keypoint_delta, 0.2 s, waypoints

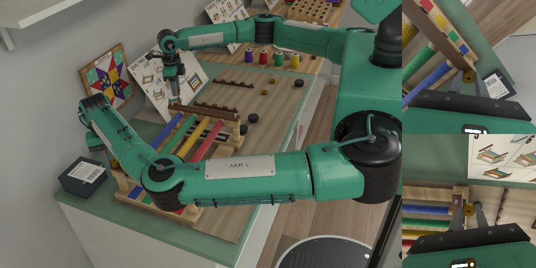R -169 672 1155, 0 100 0, 20 0 98, 29. L -353 699 793, 0 100 0, -97 0 -25, 29. Base. Camera 1677, -6 61 79, 99 10 0

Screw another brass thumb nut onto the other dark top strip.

R467495474505500508493500490 L500500500509500502491500497 B500500500
